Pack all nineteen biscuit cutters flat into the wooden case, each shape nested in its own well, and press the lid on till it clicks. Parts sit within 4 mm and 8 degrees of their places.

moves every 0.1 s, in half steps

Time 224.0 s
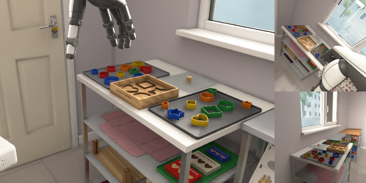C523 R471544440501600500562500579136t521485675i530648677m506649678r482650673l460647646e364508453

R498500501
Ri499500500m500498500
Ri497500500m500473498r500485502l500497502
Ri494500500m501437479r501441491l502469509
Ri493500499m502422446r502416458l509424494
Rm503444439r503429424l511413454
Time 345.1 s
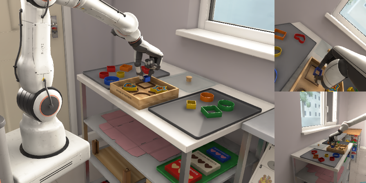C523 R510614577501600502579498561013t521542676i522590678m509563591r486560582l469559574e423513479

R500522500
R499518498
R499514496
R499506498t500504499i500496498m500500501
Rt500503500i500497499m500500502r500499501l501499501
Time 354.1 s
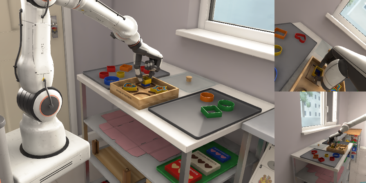C523 R511616577503600504578495562019t521538676i522593677m510564591r486560581l469559574e423513479

R499516498
R500512500500502500500
R500508500
hold
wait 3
R499498496
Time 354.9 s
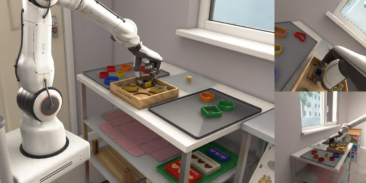C523 R511618578503600504579495561019t521538676i522593677m510564591r486560581l469559574e424513480

hold
hold
R499500498
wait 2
R499502498t500503500i500497500
Rt500499500i500499500
Ri500501500
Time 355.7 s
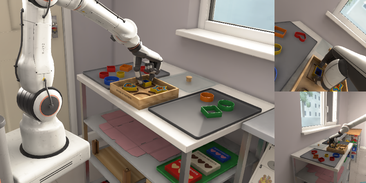C523 R511618577503600504579495561019t521539676i521595678m510564591r486560581l469559574e424513480

Rt500497500i500501499
Rt500496500i500501499
Rt500495500i500502500
R499490498t500491501i500505501m500499505r500498503l500499502
R499478498t500490501i500506501m499499508r500498506l500500505
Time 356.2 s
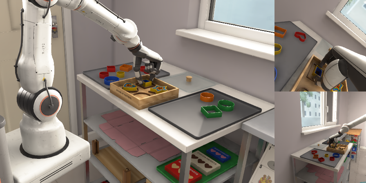C523 R511618577503600504579495561023t522536676i521598678m510564592r486560582l469559574e424513480

R499466498i500504500m499500508l501498507
R498460501t500499500m500500504l500499505
R491466513500494500500m500500503r500500503
R480480526500486500500m500500503r500500503l500500502
R466494544498478501500t500501500m500500503l501500502
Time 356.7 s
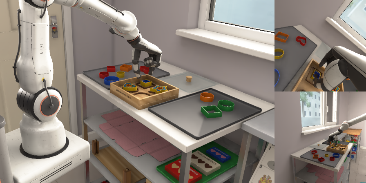C523 R508610580503600504576495565031t521530676i521602678m509563600r486558589l469557581e422513478

R454498560500472500500m500500503r500500503l501500502
R446498568500466500500m500500503r500500503
R442498571500464500500l501499501
R443498573501464502500m500500502r500499502l501499501
R441500576502464501500
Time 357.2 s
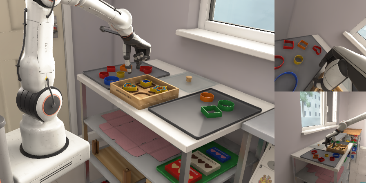C523 R494610599503600502552496585031t522531676i521603678m509562604r486558593l470556584e425514485

R443500573502464501500l500499501
R444498571503464503500m500500501
R441498576501464504500
R443498573501464502500
R441498574503464503500
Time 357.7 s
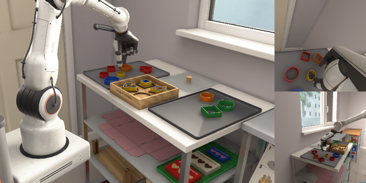C523 R478610619502600502520498598030t522531676i521603678m509562605r486557593l469555585e430517497

R444500571503466503500
R448508568503466503500
R452518560503470503500
R464524545502478501500
R477522529502486501500
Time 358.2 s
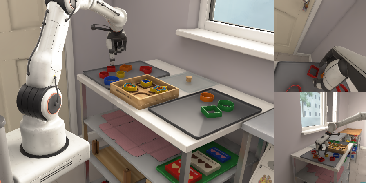C523 R465613636500600502492498600030t522531676i521603678m509562605r486557593l469555585e434523511

R489512513
R497502503502498501500
hold
hold
R501508496t500497500i500502500
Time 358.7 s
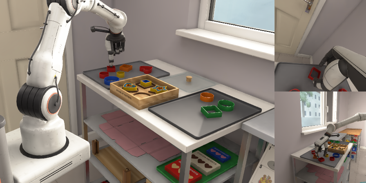C523 R463616639500600502487498599030t522531676i521603678m509562605r486557593l469555585e435524513

R503518495502498501500
R503524497i500502500
R501522498
R499516496
R499510496
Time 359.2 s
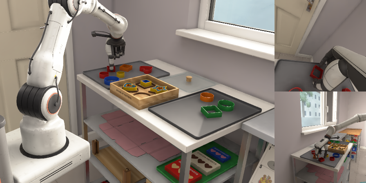C523 R463621639499600503487497599034t521528676i521605678m509562605r486557593l469555585e436525515

R499504498
hold
R501498498
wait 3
Rt500505500i500496500
R499500498
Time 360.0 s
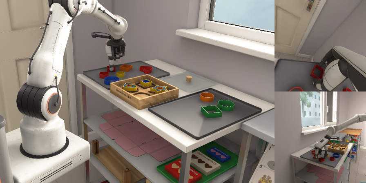C523 R463622639499600503487497599034t521528676i521605678m509562605r486557593l469555585e436525515

Rt500505500i500496500
Rt500499500i500499500
Rt500503500i500497500m500500499r500500499l501500499
Rt500501500i500498500m499500500r500500501l501500500
Rr500501500
R501494498t500505499i500494499m500500498r500501498l500501498
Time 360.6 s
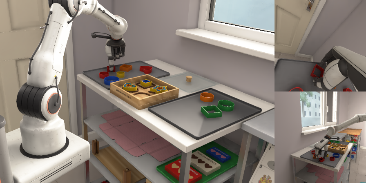C523 R463623639499600503487497599026t522534676i522600678m508562605r486557594l470555585e436525515

R501482498t500507499i500492499m500500495r500500496l501500496
R501466498r500500496l501501496
R499450498t501507499m500500495r500500496l501501496
R501444496t501508499i501493499m500500496r500500496l501501496
R510450485500506500500t501506499i501494499m500500496r500501496
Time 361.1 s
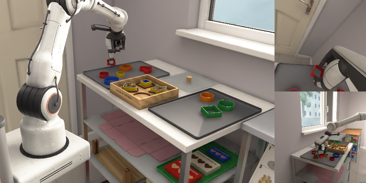C523 R463612638499600504487496599024t522535676i522598678m509562597r486557587l470557578e435523512

R521466472500514500500t500505499i500495499m500500496r500501496l500501497
R535480451500522500500t500503499i500496499m500500496
R545492436498530501500t500502500i500497500m500500499r499501499
R553498428498534501500i500498500m500500502r499501502l500499502
R557500425500536500500t500504500m500500504
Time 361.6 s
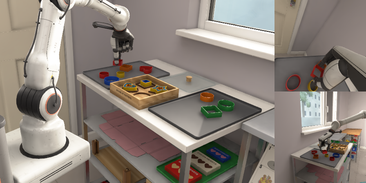C523 R475609623499600504513496599025t521534677i521599678m509562595r486558585l469557577e432518501

R558498422499536498500t500503499r500500502l501499503
R556498423498536499500t500502499m500500503r500500502
R555498425498536499500i500498499m500500503r500499502l501500502
R558498422498536499500t499501500m500500503r500499502l500500502
R556498423498536499500m500500503r500499502
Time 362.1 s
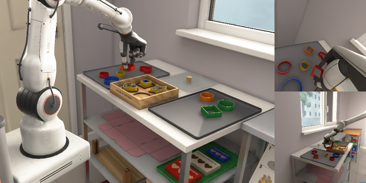C523 R491608603500600505546496589025t521534676i521599678m509562600r486558589l470556580e427514487

R557500425498536499500t500505499i501494499m500500501r500500501
R556500423496536499500t501508499i501492499m500501496r500501497l501501497
R557498425495536497500m500500496
R554498430497534497500m500500496r500501496l501501497
R549500435498530499500m500500496r500501496l500501497
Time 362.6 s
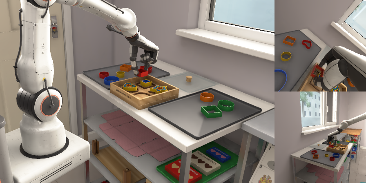C523 R506608583501600504573497568023t521535677i522598678m509562596r486558585l470558577e423513479

R537510451496522499500t500505499i500495499m500500496l500501497
R523516469496516499500t500503499i500496499m500501497r499501498
R512514482i500497500m500500501r499500501l501499501
Rt500502500i500498500m500500504r500500503l501499503
Rt501503500m500500505r500499504l501499503
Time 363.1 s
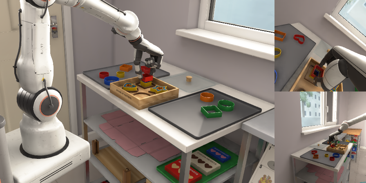C523 R510611577501600503579498561025t521534677i521599678m509562595r486559585l470557577e422513478

R498498501499500498500i501497499l500499502
Rt501502499m500500503l500499502
Rt500501500i501498500r500500502
Rt500502500i500498500m500500502l501500502
R502502499t500506499i500494499r500500501l501500500
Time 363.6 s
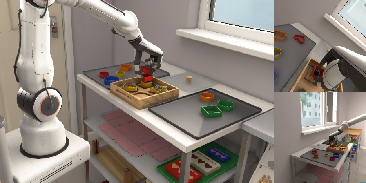C523 R510611577502600502579497561025t521534677i522599678m509562599r486558588l470556580e422513478

R502506499502500499500t500507499m500500497r500501497l501501497
R500512500t500505499m500500496r500501496
R498516499t500504499i500496499
R499518498t500503500m499500500r499500500l500500501
R499520498t500502500i500498500m500500502r500499502l500499502
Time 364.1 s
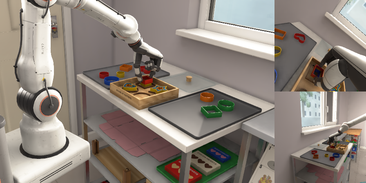C523 R511615577502600503579497561024t521534677i521598678m509562596r486559586l470557578e423513479

R497518497t500503500i501497500m500500503r500499503
R498514499501498498500m500500503l501499502
R499506498t500502499i500497499
R499502498500500500500m500500502r500500502l501500502
R499498498i500498500m500500502
